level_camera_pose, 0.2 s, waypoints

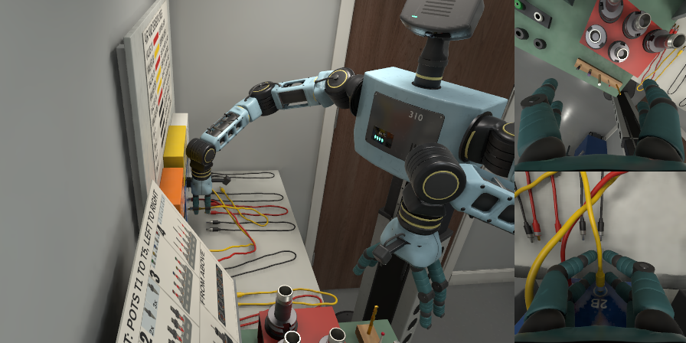R -144 739 1041, -2 99 10, 13 11 -99, 6, tips 19 -11 131, 19 11 131, -19 13 132, -19 -13 132. L 257 471 459, 0 100 0, -60 0 80, 112, tips 19 66 131, 19 -66 131, -19 -66 131, -19 66 131. Base. Camera 1646, 3 49 87, 100 -5 0
R464685510498599510513511401006t500500500i500500500m500500500r500500500 L564618365500600500440500580112t500500500i500500500m500500500r500500500 B500500500

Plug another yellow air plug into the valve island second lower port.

R464685510498599510513511401001t500505500i500494500m500499500r500500499
